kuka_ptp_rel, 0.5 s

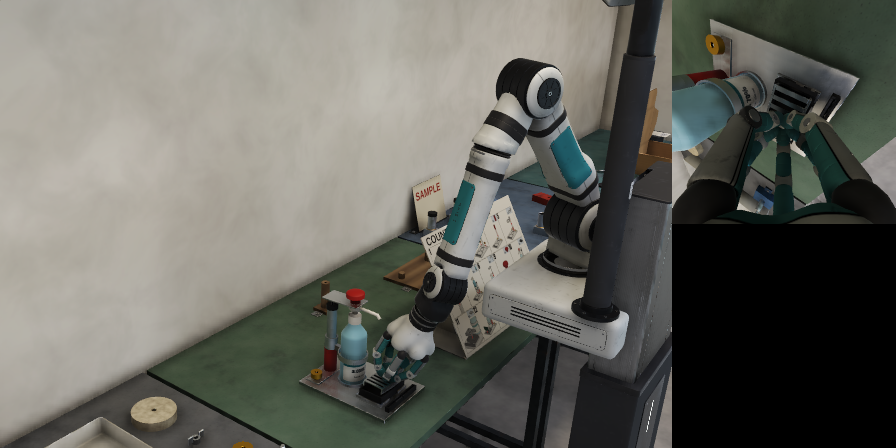R joints -69 27 135 -80 20 2, 289 359 60, 40 10 -91, -75 60 -26, 3, tips 0 -13 146, 7 -3 146, 5 6 145, -5 6 146, -12 -4 146. Torso joints 716. Base. Camera -439 1542 943, 55 -75 -37, -79 -61 3

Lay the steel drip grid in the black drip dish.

PTP_REL {A1 1.07, A2 2.90, A3 -4.74, A4 19.31, A5 0.89, A6 -21.10}
GRIP(0.0)
SET_ring({ring_x -1.1, ring_y 0.3, ring_z 0.8})
SET_little({little_x 0.2, little_y -1.5, little_z 0.9})
